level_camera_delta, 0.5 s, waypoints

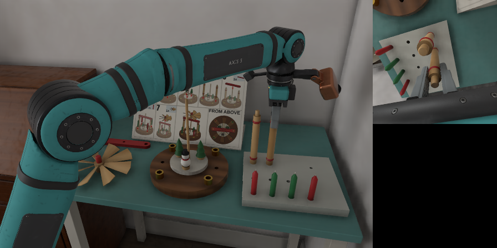R 242 418 762, 0 100 0, 23 0 97, 22. Camera 1394, -2 48 88, 100 4 0

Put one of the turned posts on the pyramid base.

R484465479500500500479
